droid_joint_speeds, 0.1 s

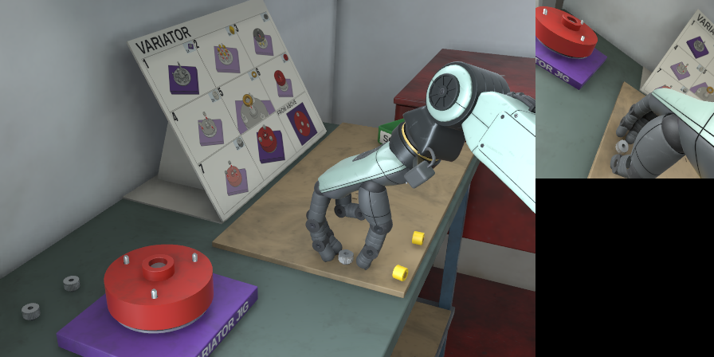R joints 39 -2 105 21 -73 -35, 488 -224 829, 0 0 -100, 100 -8 0, 28, tips 19 33 148, 31 80 150, 8 80 149, -13 49 77. Torso joints 706. Camera 238 451 1278, 44 -79 -43, -88 -48 0

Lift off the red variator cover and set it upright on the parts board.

[0.00, 0.00, 0.00, 0.00, 0.00, 0.00, 0.75, 0.000, 0.000, 0.000, 0.000, 0.000, 0.000, 0.000, 0.000, 0.000, 0.000, 0.000, 0.000, 0.000]
